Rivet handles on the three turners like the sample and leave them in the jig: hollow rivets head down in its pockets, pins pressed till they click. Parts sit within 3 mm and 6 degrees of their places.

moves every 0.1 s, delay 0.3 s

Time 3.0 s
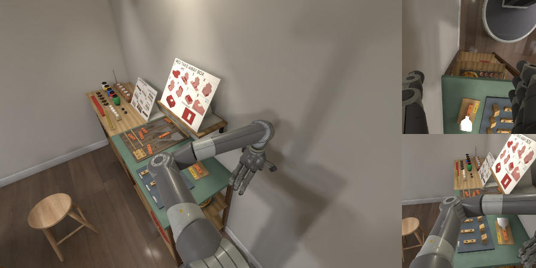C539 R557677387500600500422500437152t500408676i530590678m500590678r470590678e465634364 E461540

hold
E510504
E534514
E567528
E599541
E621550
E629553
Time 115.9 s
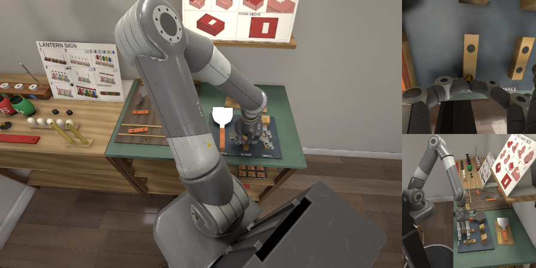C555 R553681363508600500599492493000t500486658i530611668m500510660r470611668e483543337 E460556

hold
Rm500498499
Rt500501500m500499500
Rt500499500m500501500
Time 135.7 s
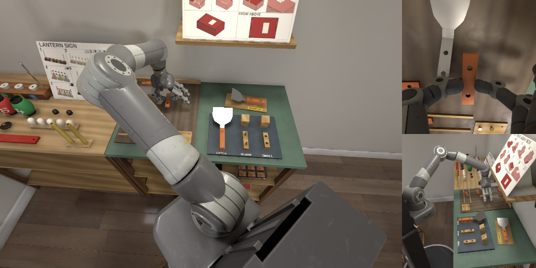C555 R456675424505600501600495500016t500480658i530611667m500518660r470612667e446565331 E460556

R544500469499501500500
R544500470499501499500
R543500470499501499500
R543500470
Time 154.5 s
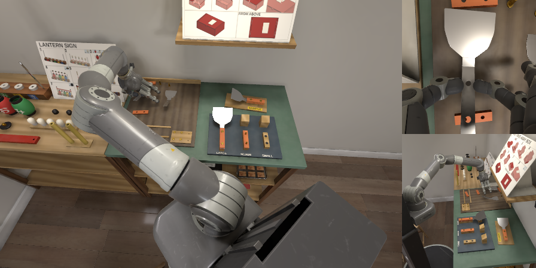C555 R415678441509597523599493491014t500479658i530596676m500517660r470600675e433587332 E460556

R523465489499501499500t500516490m500474483e505474486
R534476485t500517489m500473482
R540487482
R543494481
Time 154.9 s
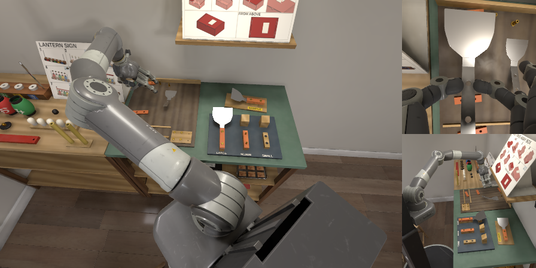C555 R421657438510597522599492491014t500479658i530595676m500517660r470599675e435577328 E460556

R543499480499500499500
R543500480
R543500481
R543499480
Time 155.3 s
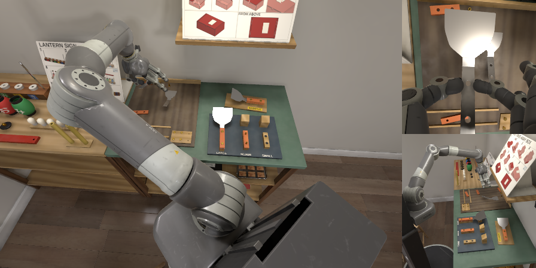C555 R436654431510597521599492491014t500479658i530595676m500517660r470599675e438565319 E460556

R543500480499500498500
R543500480
R543500481499501499500
R544499481
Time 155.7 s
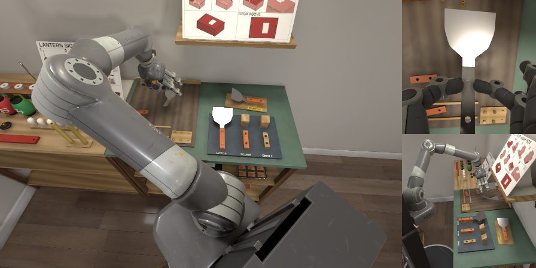C555 R455654422510597521599491491014t500479658i530595676m500517660r470599675e444555313 E460556

R544499480
R543500480499500499500
R543500480
R543499481
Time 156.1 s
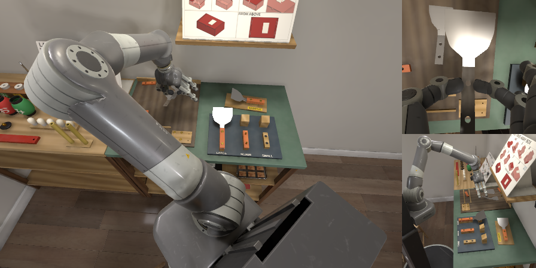C555 R475654413511597520599491490014t500479658i530595676m500517660r470599675e451546310 E460556

R543499481
R543500480499501498500
R543500480
R543499481
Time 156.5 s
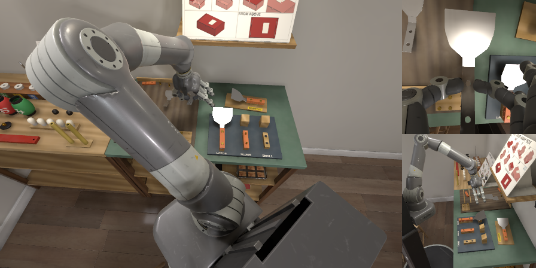C555 R494654404511597519599490491014t500479658i530595676m500517660r470599675e460539308 E460556

R544499481
R543500480
R543500480499500499500
R543499480
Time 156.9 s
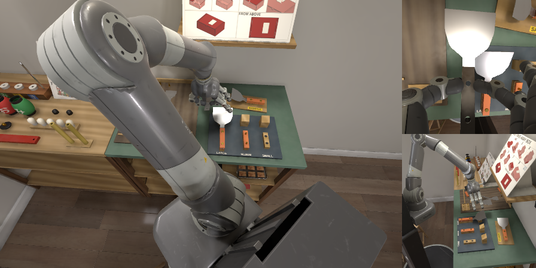C555 R513654396513597519599489490014t500479658i530595676m500517660r470599675e470533307 E460556

R543500481
R543501481
R543504481
R541510482499501499500e517499511
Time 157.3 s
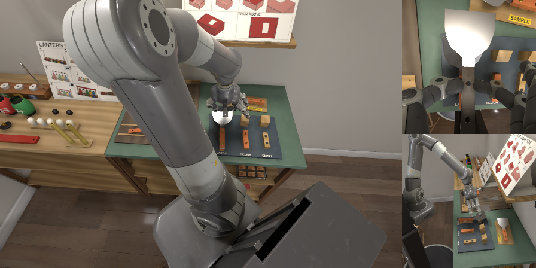C555 R532654387513598518599488491014t500479658i530595676m500517660r470599675e481529306 E460556

R531521486e504506524
R520531491499500498500e497512534
R511535495
R504534498
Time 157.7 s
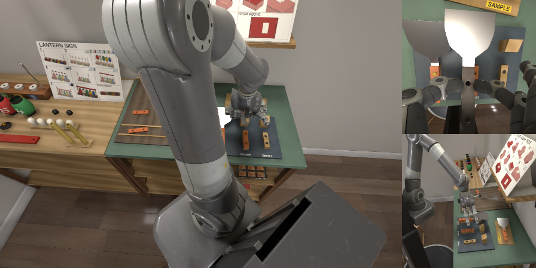C555 R550657379513598517599488490014t500479658i530595676m500517660r470599675e489528312 E460556

R500528499
R499522500
R499516501
R499512500
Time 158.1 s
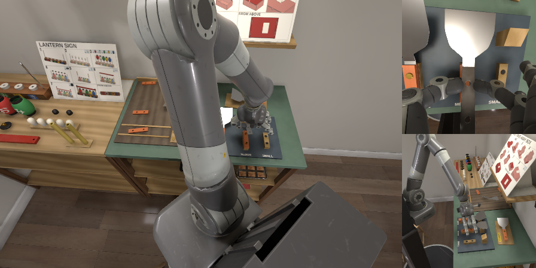C555 R554674376515598516599487490014t500479658i530595676m500517660r470599675e492533325 E460556

R499507500t500516490m500475484
Rt500513492i500498501m500480487r500499500
Rt500511494i500497501m500484491r500498501
Rt500508495m500488493r500498501
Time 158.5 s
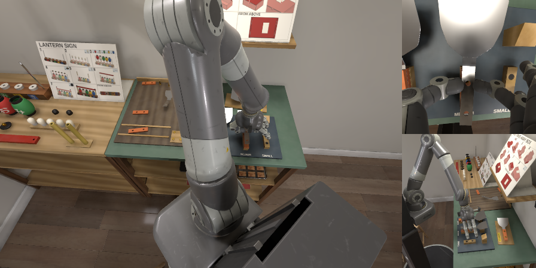C555 R554679377515598516599486490014t500479658i530595676m500517660r470599675e494535329 E460556

Ri500499500r500498501
R500500500500499500500i500501499r500499500
R500500500500497500500
R500501500500497500500
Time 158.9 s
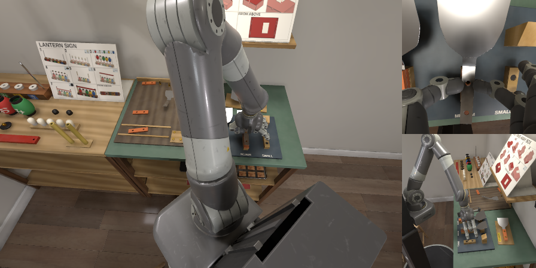C555 R554679377515597516599486490014t500479658i530592677m500517660r470597676e494535329 E460556

R500502500i500502500r500498500
R500503500
R500503500
hold
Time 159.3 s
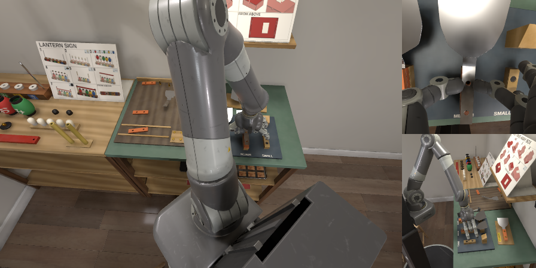C555 R554680377514597517599487493014t500479658i530593676m500517660r470596676e496534329 E460556

hold
R500501499
R501502499
R501502500
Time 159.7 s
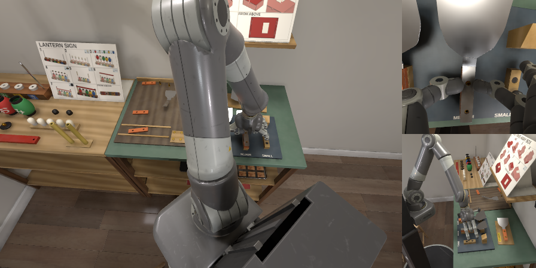C555 R554681377514597517599487494014t500479658i530595677m500517660r470594676e496535330 E460556

R500502500
hold
hold
R500500500
